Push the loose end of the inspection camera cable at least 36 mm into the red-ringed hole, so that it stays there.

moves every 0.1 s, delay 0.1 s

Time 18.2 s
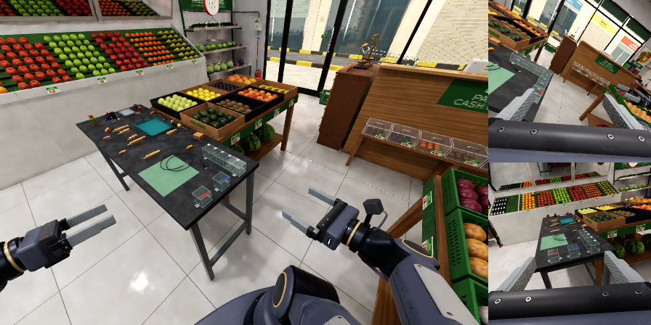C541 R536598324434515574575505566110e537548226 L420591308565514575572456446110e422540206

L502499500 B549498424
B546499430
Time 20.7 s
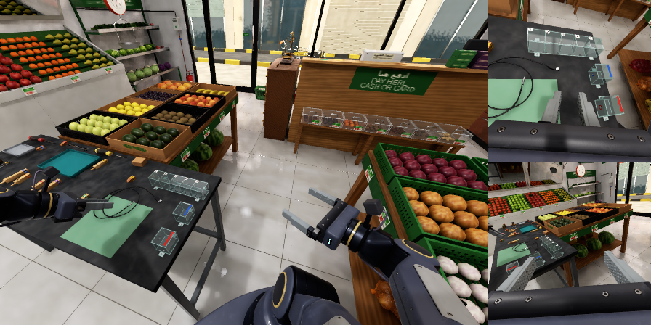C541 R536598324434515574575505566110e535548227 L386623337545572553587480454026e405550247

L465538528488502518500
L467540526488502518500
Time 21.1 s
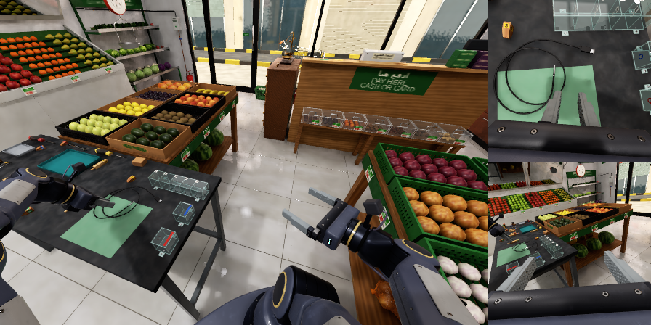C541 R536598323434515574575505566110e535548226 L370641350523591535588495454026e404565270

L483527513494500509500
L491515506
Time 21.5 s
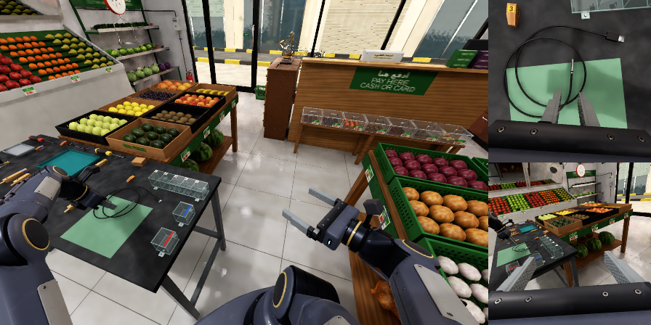C541 R536598323434515574575506566110e535548226 L366649353516594530589499454026e403572277

hold
hold
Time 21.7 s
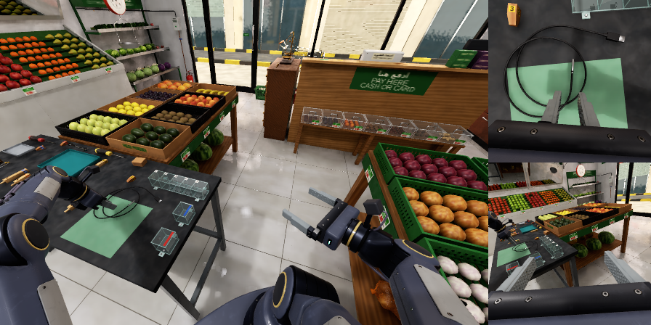C541 R536598323434515574575505566110e535548226 L366649353516594530589500454026e403572277

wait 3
L501499499
hold
hold
L503510503500504500487
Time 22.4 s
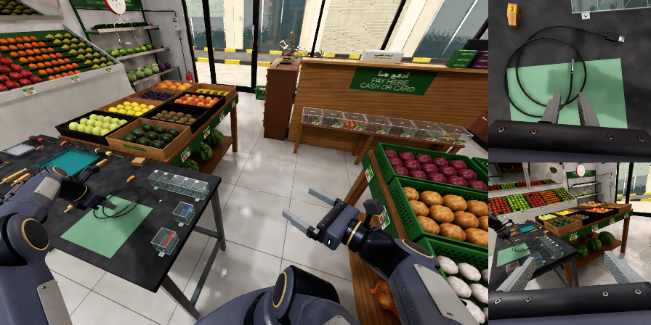C541 R536598323434515574575505566110e535548226 L366649353516594530589500454026e403572277

L505521506500506500500
L505526506500506500500
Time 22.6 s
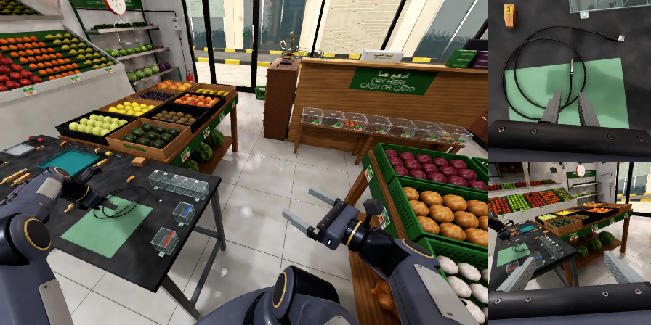C541 R536598324434515574575505566110e535548227 L367653355518594529586500450023e403575279

L504522503500504500500
L502516501
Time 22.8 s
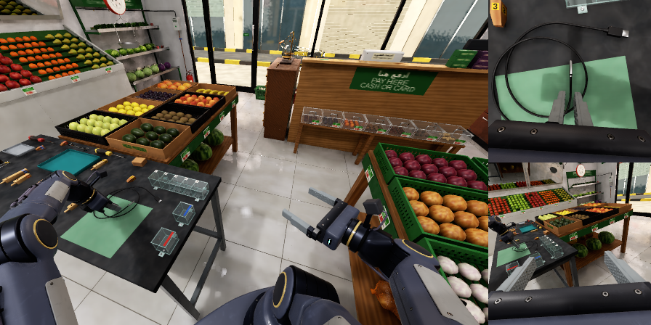C541 R536598323434515574575506566110e535548226 L367658356519594529585499447013e402577280

L501511500
L500506499
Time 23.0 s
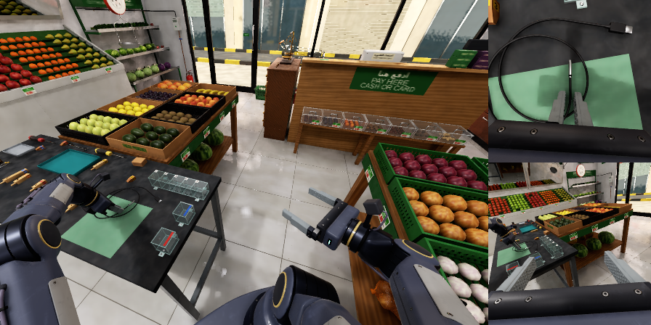C541 R536598323434515574575506566110e535548226 L367661356519594529585500447013e402579281

L501502499
hold
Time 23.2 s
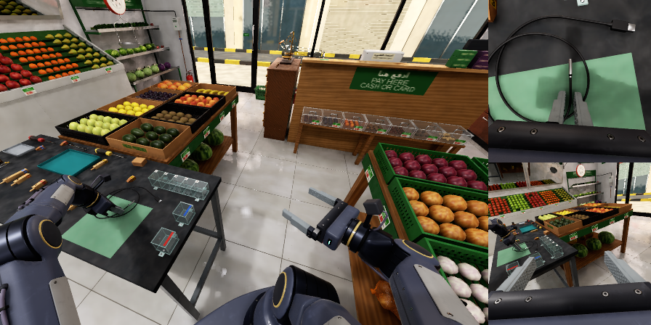C541 R536598323434515574575505566110e535548226 L367662356519594529585499447013e401579281

hold
L500499499500500501487
hold
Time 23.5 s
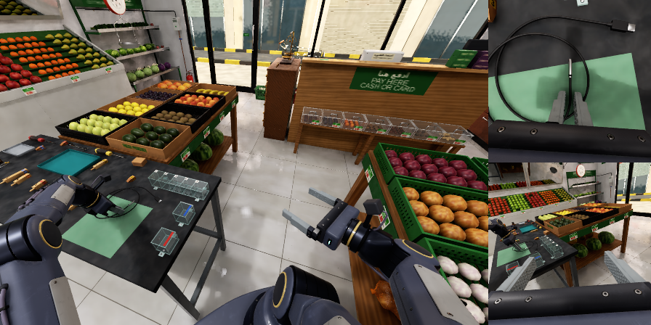C541 R536598323434515574575505566110e535548226 L368662356518594529585500447013e402579281

hold
L500500500
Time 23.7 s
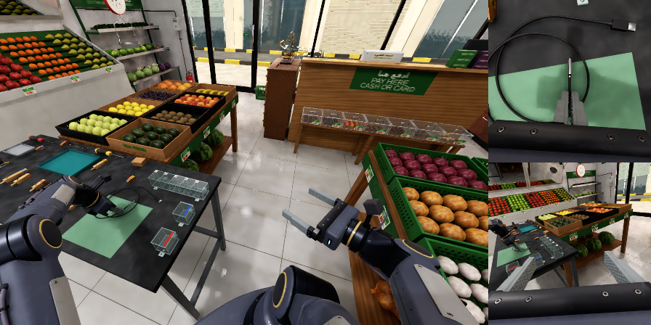C541 R536598323434515574575505566110e535548226 L367662356518594529585500447002e402578281

L500499500
L501495499
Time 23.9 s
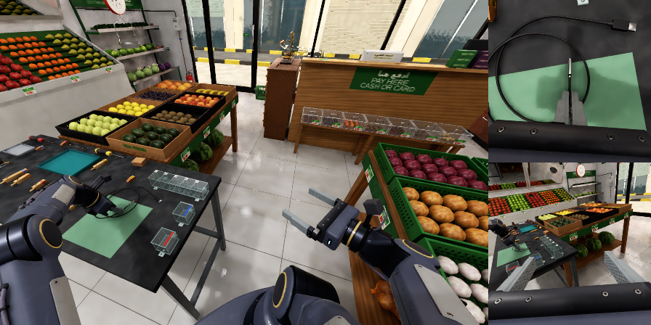C541 R536598323434515574575505566110e535548226 L367662356518594529585500447002e402579281

L501488499
L501479499
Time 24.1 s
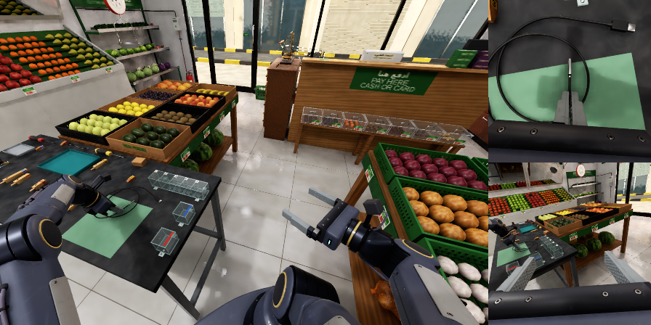C541 R536598323434515574575505566110e535548226 L368661356518594529585500447002e402578281

L500474500
L500480500
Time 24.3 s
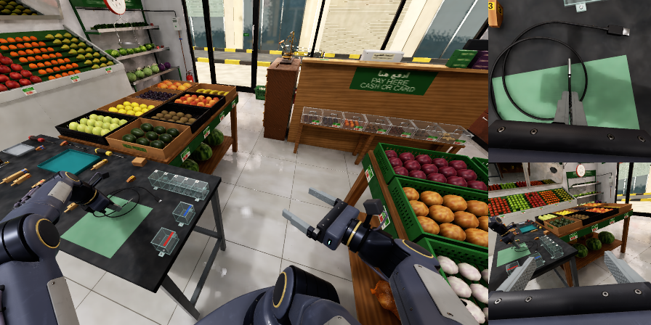C541 R536598323434515574575505566110e535548226 L367656356518594529585500447002e402577280

hold
hold
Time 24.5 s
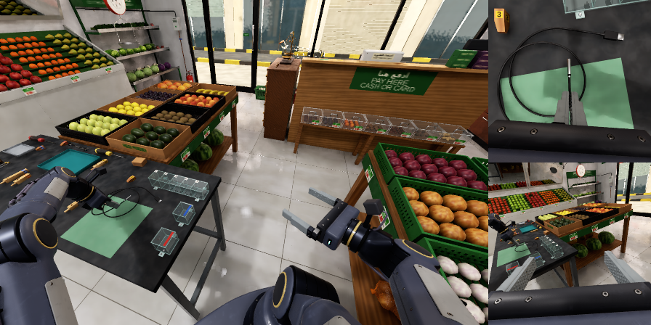C541 R536598323434515574575505566110e535548227 L367653356518594529585500447002e403575280

L501500499
hold
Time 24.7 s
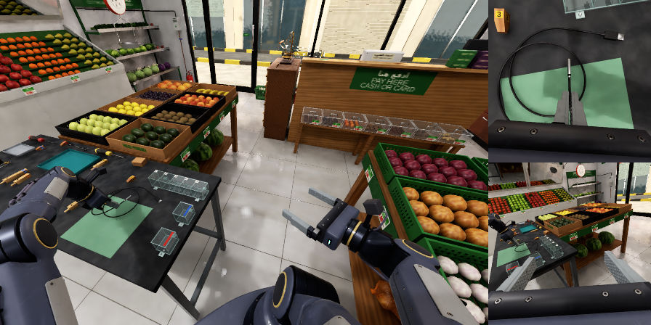C541 R536598323434515574575505566110e535548226 L367653356518594529585500447002e403575279

hold
hold
L512491493501509500500
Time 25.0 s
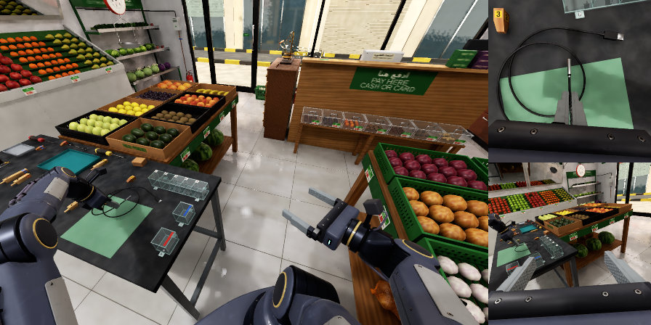C541 R536598323434515574575505566110e535548226 L368653356518594529585500447002e403575279

L525483486501518499500
L535478480500524499500
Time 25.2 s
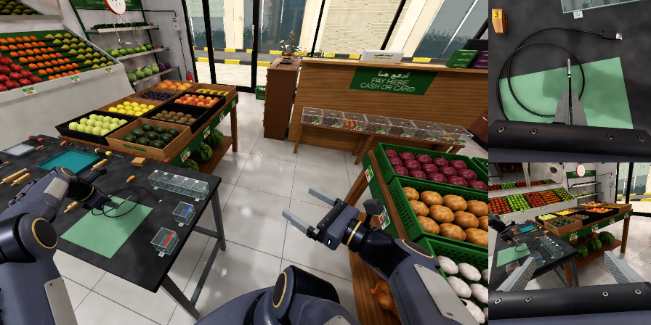C541 R536598323434515574575505566110e535548226 L369652355519594528582500443002e403574278

L540480477499527500500
L543485475500528500500
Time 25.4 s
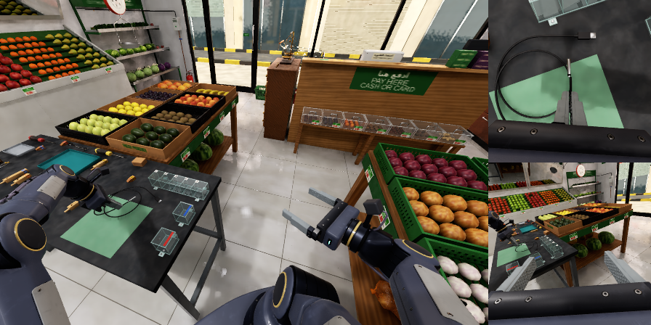C541 R536598323434515574575505566110e535548227 L376647351524594525571500430002e405569275

L545489473500528499500
L545494472500529499500
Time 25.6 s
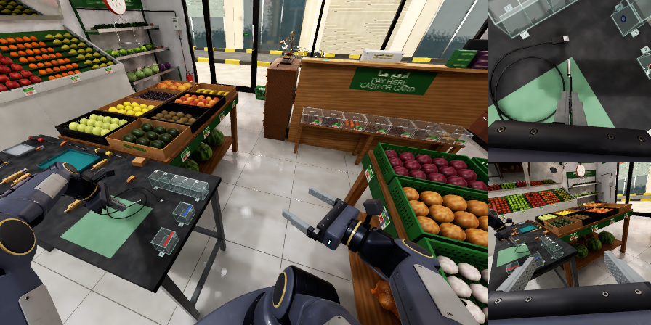C541 R536598323434515574575505566110e535548226 L387644345529594518551501414002e408561270

L546497472499529499500
L545499473499529500500
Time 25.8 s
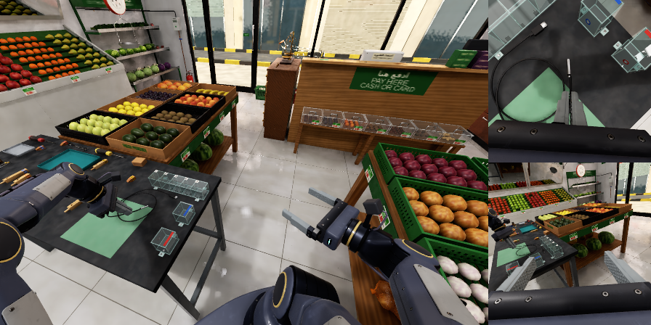C541 R536598324434515574575505566110e535548227 L397643339533594512531501405002e411557267

L545500473500529500500
L546500473500529499500
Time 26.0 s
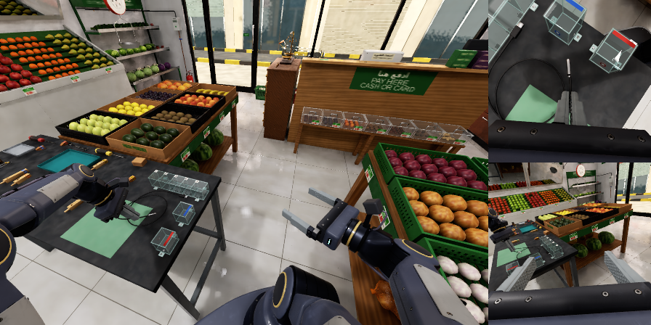C541 R536598324434515574575506566110e535548227 L404643335534594506517500401002e412556266

L544499475499527499500
L542499478499526500500
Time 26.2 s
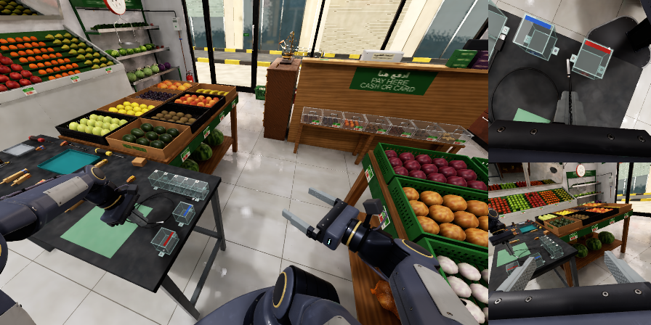C541 R536598324434515574575506566110e535548227 L414643330535594499495501400002e414553263

L537499480500523500500
L529500485500516499500
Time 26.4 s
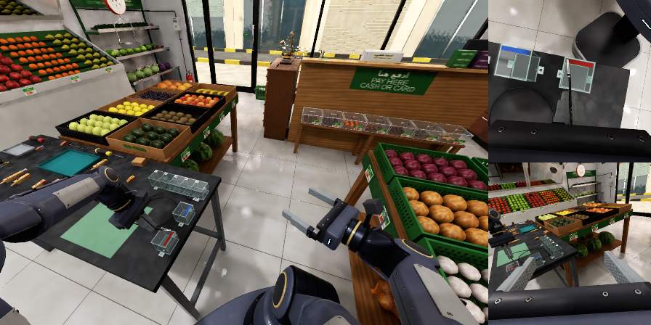C541 R536598324434515574575506566110e535548227 L422643325534594492476500403002e416551262

L519499490500508499500
L504499497500504500500
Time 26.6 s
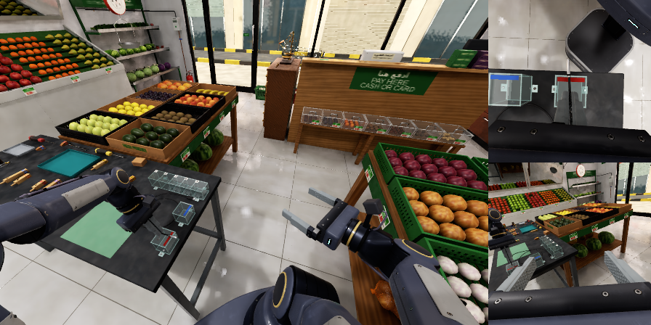C541 R536598324434515574575506566110e535548227 L429643322533594488464500407002e418550261

L490499503
L479500506
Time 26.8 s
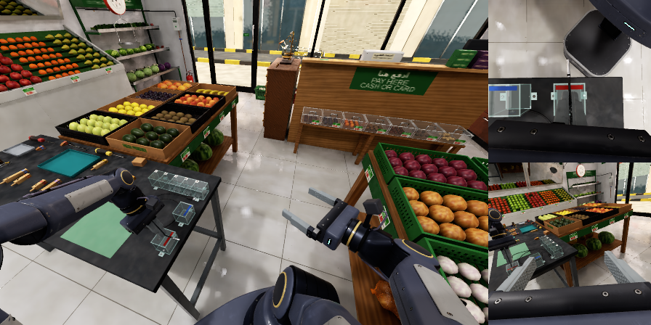C541 R536598324434515574575506566110e535548227 L431643321533594487461500408002e418550261

L473500508
L467500510
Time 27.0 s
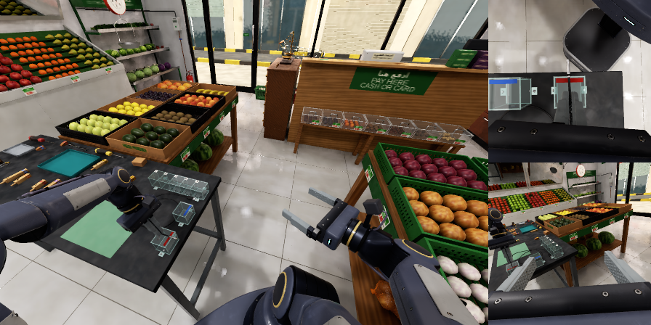C541 R536598324434515574575506566110e535548227 L427643322533594486461500408002e417551262

L463500511
L460500512
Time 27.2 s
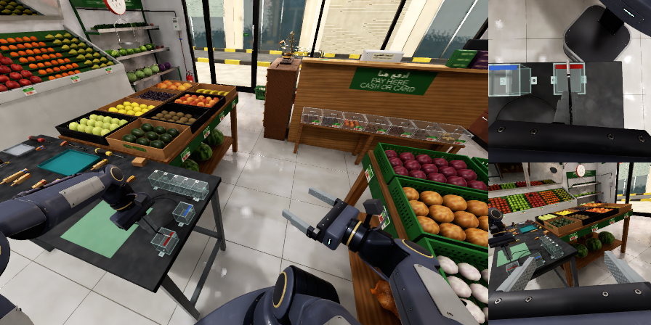C541 R536598324434515574575506566110e535548227 L420643325533593486461500408002e415553264

L463503512
L471512509
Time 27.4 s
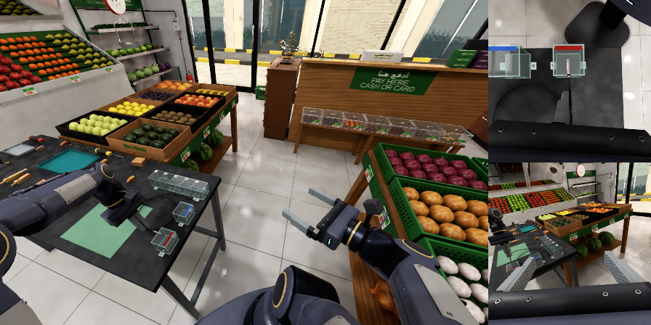C541 R536598324434515574575506566110e535548227 L411643327533593486461500408002e412556266

L481521506
L492525502
